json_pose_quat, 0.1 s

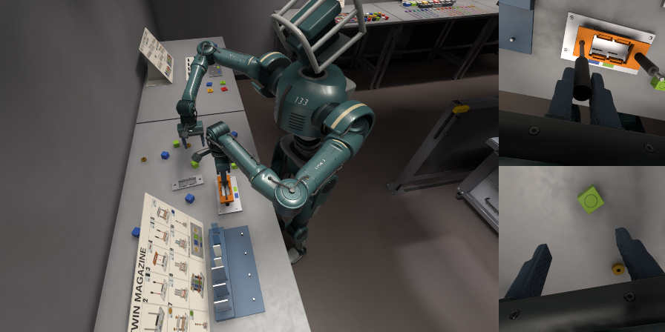R 422 -298 126, 0 0 -100, 94 -34 0, 72. L 417 19 215, 1 -1 -100, -34 -94 0, 17. Base. Camera 626 581 919, -34 -58 -74, -86 51 -1
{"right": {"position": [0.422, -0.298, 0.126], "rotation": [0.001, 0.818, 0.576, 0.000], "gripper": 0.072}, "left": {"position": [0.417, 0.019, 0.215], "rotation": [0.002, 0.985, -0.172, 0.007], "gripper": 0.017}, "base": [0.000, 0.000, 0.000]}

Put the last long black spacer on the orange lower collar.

{"right": {"position": [0.422, -0.299, 0.126]}, "left": {"position": [0.416, 0.018, 0.212], "rotation": [0.004, 0.985, -0.172, 0.003], "gripper": 0.009}}
